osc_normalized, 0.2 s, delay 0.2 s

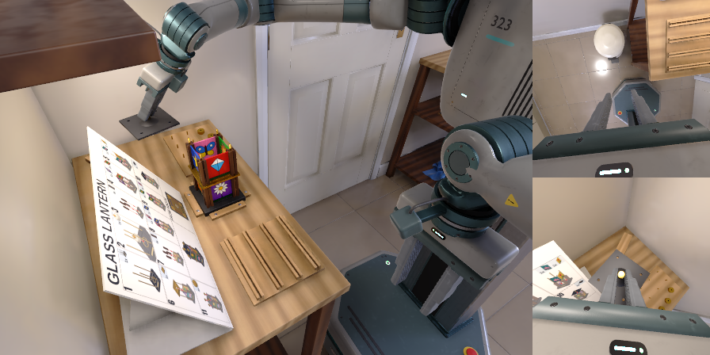R 674 -497 230, 41 -41 -81, -71 -71 0, 17. L 406 140 178, 0 0 -100, 6 -100 0, 46. Base. Camera 719 265 630, -33 -67 -66, -90 45 -1

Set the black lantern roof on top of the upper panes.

[-0.197, 0.217, 0.001, -0.001, -0.010, -0.081, 0.86, 0.000, 0.000, 0.000, 0.000, 0.000, 0.000, 0.29, 0.000, 0.000, 0.000]
